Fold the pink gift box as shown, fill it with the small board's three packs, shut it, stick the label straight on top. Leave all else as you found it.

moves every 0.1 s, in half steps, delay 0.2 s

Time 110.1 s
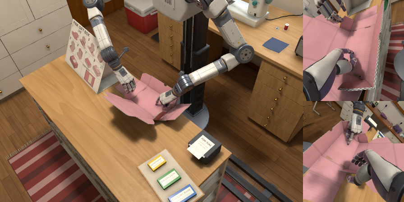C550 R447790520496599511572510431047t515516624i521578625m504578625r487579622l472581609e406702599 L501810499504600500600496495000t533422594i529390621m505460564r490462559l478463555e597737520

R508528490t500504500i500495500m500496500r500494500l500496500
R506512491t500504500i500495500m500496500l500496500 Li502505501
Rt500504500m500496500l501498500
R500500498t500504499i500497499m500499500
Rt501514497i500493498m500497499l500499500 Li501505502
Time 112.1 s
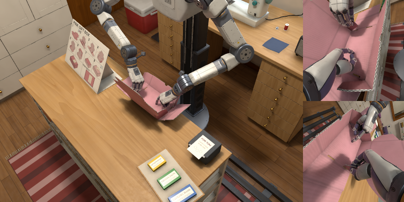C550 R456800525468594485564510424000t516544621i518556625m504557624r487557622l472556610e412718610 L501810499504600500600496494000t533422594i531390621m505460564r490462559l478463555e597737520

R510512508489504514500
R510512508487504515500 Li497506502
R512514510487504515500t504526487i499480491r500499500
R514514510489504514500
R514512508490504514500 Li497505502
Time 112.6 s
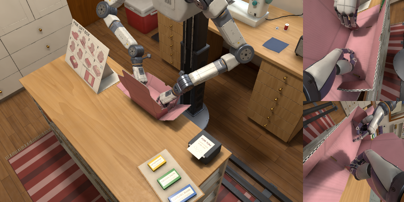C550 R458802526456586476560509420000t516543622i521555625m503556624r487557621l472554610e418727617 L501810499504600500600496494000t533422594i530390621m505460564r490462559l478463555e597737520

R511510506492502512500
Rt504526486i501479490m501492496l501499499 Li496505502
hold
hold
L504482499
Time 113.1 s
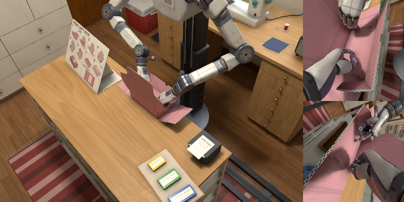C550 R460804527448580471557508418000t515544622i518556625m503556625r487557622l472553609e424733621 L501810500504600500600496494000t533422594i530390621m505460564r490462559l478463555e597737520

L504450499498500492500i496505502
L502416500i499502501
Rt505526486r500500501 L502398502499502496500i502497499
L508394500i503496498e522474477
L517402493500504500500i502496498e528468474
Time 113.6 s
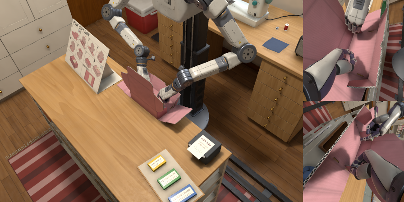C550 R460804527448580471557508419000t515544622i517556625m503556624r487556621l473553609e424733622 L502799499506600499600494493000t533422594i526395623m505460564r490462559l478463555e599735519

Rt505525487i502479490m501493497r501494497 L537426479503508507500e547444469
L558454462505514513500i500499500e566416461
Rt504525486m501493496r500496498 L579476444506520519500e574394461
Rr500498499 L589490434506520521500e566396473
L594496429506520521500e550422494
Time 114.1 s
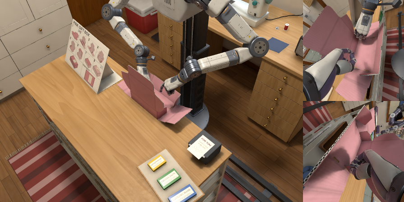C550 R460804527448580471558508419000t517543622i521556625m504556624r488555621l473553609e424733622 L510780495501600501599500486000t533422594i529390621m505460564r490462559l478463555e609723512

L596498427506518521500
L592500429504518522500
Rr500499500 L592504429505518524500
L586518430507518525500
L578534430511516526500
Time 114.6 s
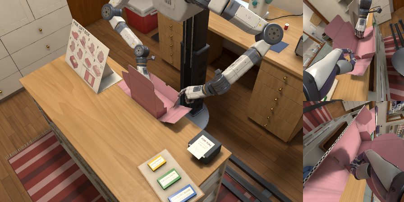C550 R460804527448580471558508419000t517543622i522556625m504556624r487555621l473553609e424733622 L533779478482598507593519470000t533422594i529390621m505460564r490462559l478463555e621707512

L565550435514514528500
L556558440514512528500
L544554453511510524500
L530542466508508519500
L517526482
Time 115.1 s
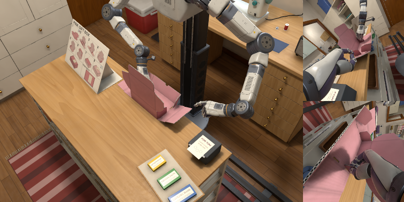C550 R460804527448580471558508419000t517543622i522556625m504556624r487555621l473553609e424733622 L549788462460590519581544462000t533422594i529390621m505460564r490462559l478463555e613718508

Rt503526485i498479489r500500501 L507512495502502502500
hold
hold
Ri500478489r500497499 L500500500500500500500
hold
